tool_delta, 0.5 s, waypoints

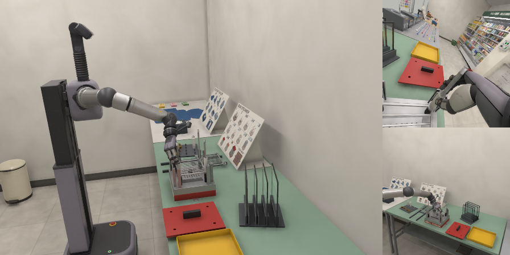R -90 544 1287, 32 93 -16, -35 -4 -94, 17, tips 12 25 104, 20 54 105, 5 55 105, -8 36 47. Base. Camera 1503, -2 29 96, 100 6 0

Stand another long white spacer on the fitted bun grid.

R541487377504501491520t500490500i500510500m500509500r500498507 B500500500
